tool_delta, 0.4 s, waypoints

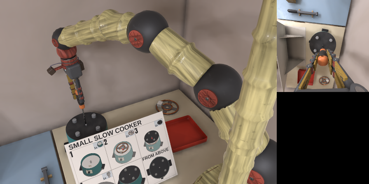R -283 666 885, 4 100 3, -55 0 84, 31. Base. Camera 976, -2 59 80, 100 4 0

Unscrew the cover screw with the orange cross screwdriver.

R499501504504500584491 B500500500
